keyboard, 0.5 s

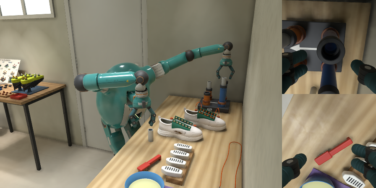R -7 505 1017, 1 100 1, 97 -1 23, 64, tips 0 -41 146, 12 40 147, -12 40 147. L 637 464 1702, 0 100 1, 91 1 -41, 62, tips 0 40 145, 12 -39 147, -12 -39 147. Base. Camera 710, -1 32 95, 100 3 0

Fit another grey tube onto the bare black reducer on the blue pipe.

L> a49 r50 s41
